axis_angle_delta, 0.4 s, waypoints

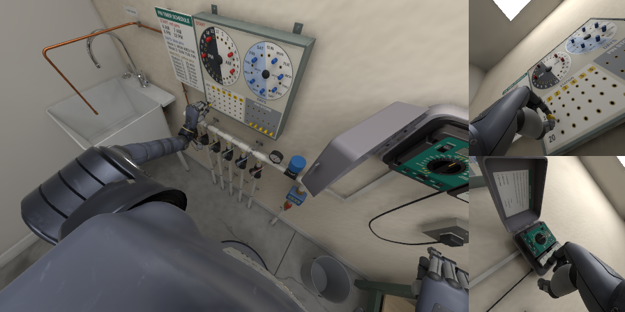R 385 -310 1084, 94 -13 -32, 35 31 88, 11, tips 15 28 125, 16 64 125, 6 44 75, -10 40 66, -21 39 60. L 547 513 1036, 100 -2 0, 0 0 -100, 1, tips 15 -35 124, 16 -57 125, 6 -45 63, -10 -42 56, -22 -42 51. Base. Head 36 55. Camera 109 42 1517, 46 34 -82, 59 -81 0

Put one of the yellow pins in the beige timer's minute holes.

right position: 0.0 0.1 0.0; gripper: 1.0; thumb: 0.0 0.1 -0.1; index: 0.0 0.0 0.0; middle: 0.0 -0.1 0.0; ring: 0.0 0.0 0.0; little: 0.0 0.0 0.0
left position: 0.2 0.1 0.0; rotation: 0.57 -0.40 0.72 0.8; gripper: 0.0; thumb: 0.2 -1.2 -0.4; index: 0.2 1.2 -0.4; middle: 0.0 0.0 0.0; ring: 0.1 0.1 0.0; little: 0.0 0.0 0.0
base: 0.0 0.0 -0.1
